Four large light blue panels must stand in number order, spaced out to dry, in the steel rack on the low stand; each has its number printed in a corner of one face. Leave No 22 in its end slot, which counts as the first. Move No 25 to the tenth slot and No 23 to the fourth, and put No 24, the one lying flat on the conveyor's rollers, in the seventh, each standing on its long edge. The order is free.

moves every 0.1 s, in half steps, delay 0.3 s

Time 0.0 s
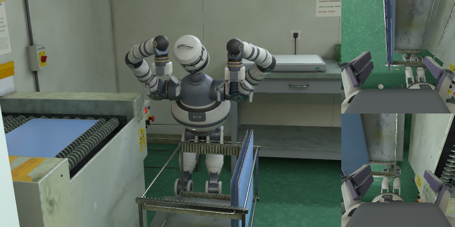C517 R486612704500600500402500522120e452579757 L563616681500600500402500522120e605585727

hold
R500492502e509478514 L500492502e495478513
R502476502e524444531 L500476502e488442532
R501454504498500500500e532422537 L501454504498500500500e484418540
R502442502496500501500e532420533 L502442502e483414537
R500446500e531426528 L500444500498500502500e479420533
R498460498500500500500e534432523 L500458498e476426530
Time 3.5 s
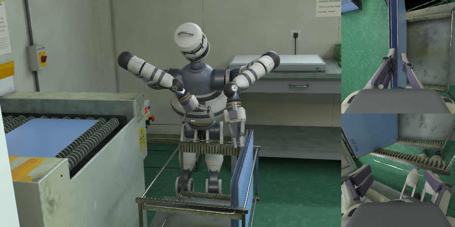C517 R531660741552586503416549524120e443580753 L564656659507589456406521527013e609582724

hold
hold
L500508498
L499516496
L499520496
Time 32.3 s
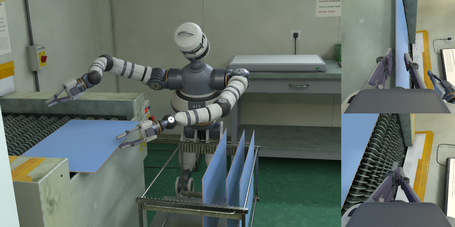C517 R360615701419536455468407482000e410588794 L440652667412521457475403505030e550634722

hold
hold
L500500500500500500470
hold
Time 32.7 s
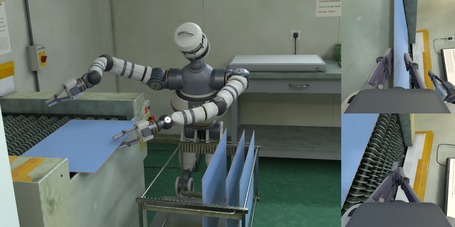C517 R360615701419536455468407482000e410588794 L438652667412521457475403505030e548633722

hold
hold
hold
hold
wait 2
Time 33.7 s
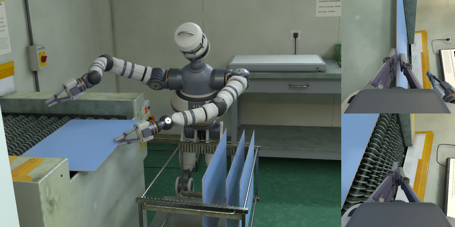C517 R360615701419536455468407482000e410588794 L438652667412518457478403504007e548634723

L497468504
L493440505
L489422504496500491500
L487404506496500489500
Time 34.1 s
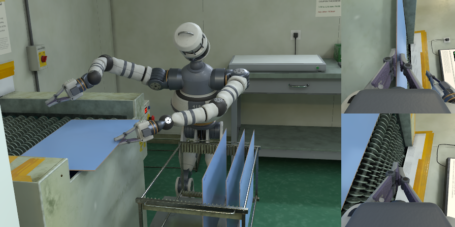C517 R360615701419536455468407482000e410588794 L437649667412519457478403504006e549633722

L486398508496500487500
L484392507495500483500
L486386508495500483500
L499380506495500483500
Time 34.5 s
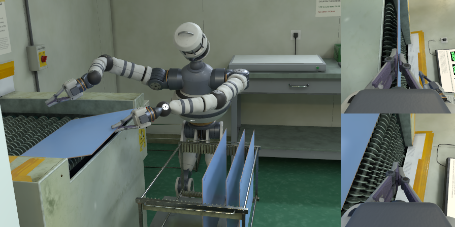C517 R360615701419536455468407482000e410588794 L435632668413522456474404505002e547620721

L520382502497498483500
L546386495496496487500
R506500501 L566398486496494491500
R520504502500502498500e498508500 L583414482496494491500
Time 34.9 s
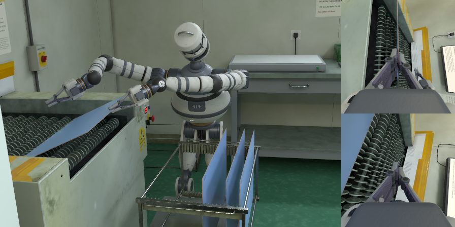C517 R359615700419536455468407482000e410588794 L436611670417536458456411509002e543602724

R540508504501502494510e494516499 L593424482495496493500
R568516505502504490508e493522497 L602436481495496493500
R590520507503506486512e496516491 L606440480495496493500
R606526511505506485500e498518481 L610450481496498491500
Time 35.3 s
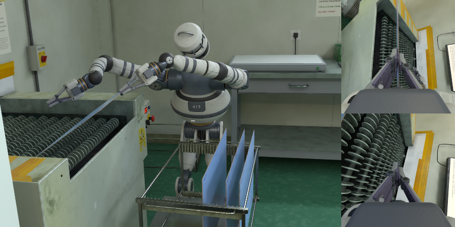C517 R363616701419538455467407482000e410590794 L451595669423546457444418511002e553590722

R612526510505506483517e505502476 L610452479496498491500
R614526510504506480500e512488468 L610452481494496489500
R616526510504508480508e520476461 L612454481494496487500
R616526510506508481500e523476458 L613454483493496484500
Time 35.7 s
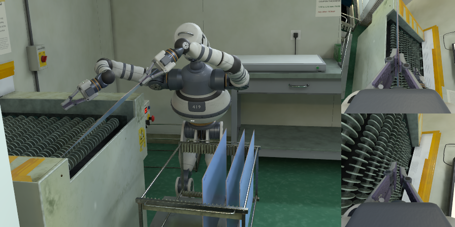C517 R385621703422548459456412482017e409592791 L475584666429555456433427515002e568583720

R616528510506508481506 L614454488493498482500
R616528512506508479500 L611454493492498478500
R615528514507508477508 L613454498491500474500
R615528516507508475500 L610460499487500471500
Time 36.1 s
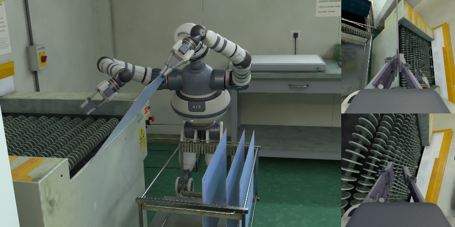C517 R408626705427558464445419482030e413588784 L497577665440565454422441519002e578577722

R615528518507510473509e532486451 L606464498487498471500e538480516
R616530521508512469500e532492451 L600474499487498471500e535484511
R616530523509512465511e533492456 L596480498490500469500
R615532525509512463500e534492460 L592488498490500467500
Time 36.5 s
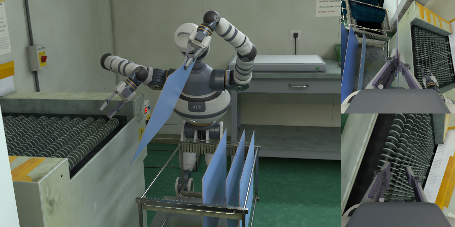C517 R430631709435570471431429483047e420584775 L518570665456575450410464524002e584570726

R615530525509514463511e530498463 L590490497488498467500
R617530527509514463500e530502461 L593500492488498469500
R617530527510514461510e529502465 L597514484489498473500
R615528527510514461500e527504469 L584544488493498482500
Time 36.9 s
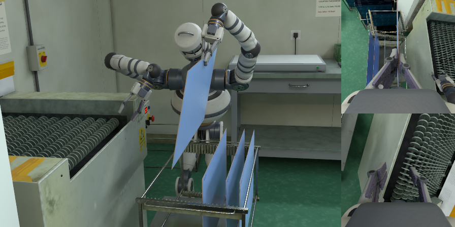C517 R452637713451585480416448486069e426582766 L536568666475579445404489528001e589567729

R615530527510514461509e525512468 L560576495495498493500
R613530528508514461500e520516471 L534588505
R608530529508514459508e515520474 L519580508500500502500
R602528532508514459500 L506560509
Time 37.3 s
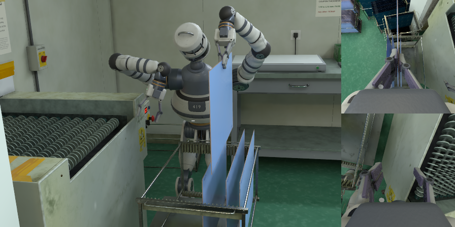C517 R472641718469594488406468491087e432583760 L550576664484577438404501527002e605572729

R597530533510514459506 L501542506500500500500
R592530532510512461500 L501520504
R589530534510512459505e497534485
R587528535508514459500e490540488
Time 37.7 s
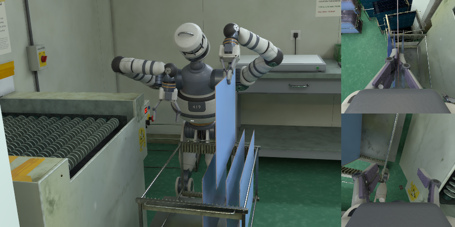C517 R492647724493600495400493500102e435586755 L552590665483576438404501527001e614579728

R585528535508514459505 L500496502
R585530535510514459500
R583528535510514459505
R583528535508514461500e496546487
